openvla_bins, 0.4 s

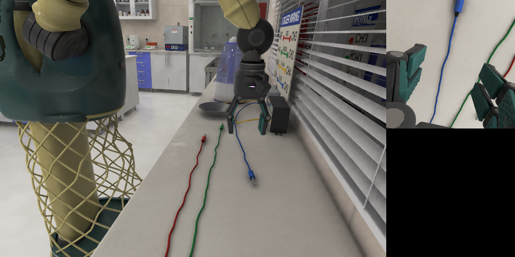R 148 -6 652, 0 93 38, -100 -4 9, 73. Base. Camera 1243, 1 -93 -38

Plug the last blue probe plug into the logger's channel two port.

120 137 105 128 146 136 172 128 128 128
